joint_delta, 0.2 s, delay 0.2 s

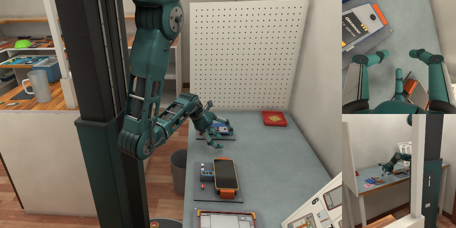R joints -70 -28 130 2 -62 104, 250 212 49, 69 14 -71, 52 -78 35, 54, tips 0 -35 153, 31 18 153, -31 18 152. Torso joints 701. Base. Camera 316 -682 629, -27 84 -47, 96 28 -4

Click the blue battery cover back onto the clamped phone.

R462508603474389540535t500481500i517509500m483509500 B500500500
